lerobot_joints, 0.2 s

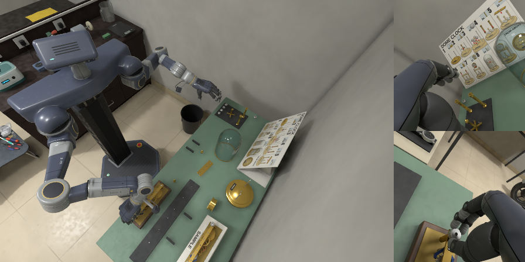R joints 32 95 -108 80 78 -104 147, 507 -274 92, 1 0 -100, -16 -99 0, 12, tips 15 33 124, 24 61 125, 6 60 125, -10 43 56, -22 42 51. L joints 100 80 -71 125 52 -66 37, 439 419 257, 35 20 -91, -89 -21 -39, 96, tips 15 12 123, 21 -106 124, 4 -106 125, -13 -107 122, -28 -104 102. Torso joints 534. Base. Camera 780 -260 1108, -27 46 -85, 81 59 7
{"right_j1.pos": 31.6, "right_j2.pos": 95.3, "right_j3.pos": -107.9, "right_j4.pos": 80.4, "right_j5.pos": 77.9, "right_j6.pos": -104.0, "right_j7.pos": 146.5, "right_grip.pos": 13, "right_thumb_x.pos": 15.3, "right_thumb_y.pos": 33.1, "right_thumb_z.pos": 124.4, "right_index_x.pos": 23.5, "right_index_y.pos": 60.7, "right_index_z.pos": 124.7, "right_middle_x.pos": 5.9, "right_middle_y.pos": 60.2, "right_middle_z.pos": 124.6, "right_ring_x.pos": -10.2, "right_ring_y.pos": 43.0, "right_ring_z.pos": 55.8, "right_little_x.pos": -21.9, "right_little_y.pos": 42.2, "right_little_z.pos": 50.6, "left_j1.pos": 100.1, "left_j2.pos": 80.0, "left_j3.pos": -70.8, "left_j4.pos": 125.0, "left_j5.pos": 51.7, "left_j6.pos": -65.7, "left_j7.pos": 37.4, "left_grip.pos": 100, "left_thumb_x.pos": 15.0, "left_thumb_y.pos": 12.0, "left_thumb_z.pos": 123.1, "left_index_x.pos": 21.1, "left_index_y.pos": -105.7, "left_index_z.pos": 124.2, "left_middle_x.pos": 4.0, "left_middle_y.pos": -106.2, "left_middle_z.pos": 125.3, "left_ring_x.pos": -12.5, "left_ring_y.pos": -106.9, "left_ring_z.pos": 121.5, "left_little_x.pos": -28.1, "left_little_y.pos": -104.4, "left_little_z.pos": 102.2, "t1.pos": 534.4, "forward.pos": 0.0, "left.pos": 0.0, "turn_left.pos": 0.0}

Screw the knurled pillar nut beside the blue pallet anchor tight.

{"right_j1.pos": 28.5, "right_j2.pos": 96.8, "right_j3.pos": -111.0, "right_j4.pos": 74.1, "right_j5.pos": 86.3, "right_j6.pos": -105.3, "right_j7.pos": 153.7, "right_grip.pos": 0, "right_thumb_x.pos": 17.2, "right_thumb_y.pos": 46.0, "right_thumb_z.pos": 120.2, "right_index_x.pos": 22.6, "right_index_y.pos": 56.0, "right_index_z.pos": 123.1, "right_middle_x.pos": 5.8, "right_middle_y.pos": 54.3, "right_middle_z.pos": 122.2, "right_ring_x.pos": -10.2, "right_ring_y.pos": 42.8, "right_ring_z.pos": 55.2, "right_little_x.pos": -21.3, "right_little_y.pos": 41.8, "right_little_z.pos": 50.8, "left_j1.pos": 100.3, "left_j2.pos": 79.8, "left_j3.pos": -71.0, "left_j4.pos": 125.2, "left_j5.pos": 51.6, "left_j6.pos": -65.6, "left_j7.pos": 37.4, "left_grip.pos": 100, "left_thumb_x.pos": 15.0, "left_thumb_y.pos": 11.9, "left_thumb_z.pos": 123.1, "left_index_x.pos": 21.1, "left_index_y.pos": -105.6, "left_index_z.pos": 124.2, "left_middle_x.pos": 4.0, "left_middle_y.pos": -106.2, "left_middle_z.pos": 125.3, "left_ring_x.pos": -12.6, "left_ring_y.pos": -106.9, "left_ring_z.pos": 121.5, "left_little_x.pos": -28.1, "left_little_y.pos": -104.4, "left_little_z.pos": 102.2, "t1.pos": 535.3, "forward.pos": -0.1, "left.pos": 0.1, "turn_left.pos": 0.0}
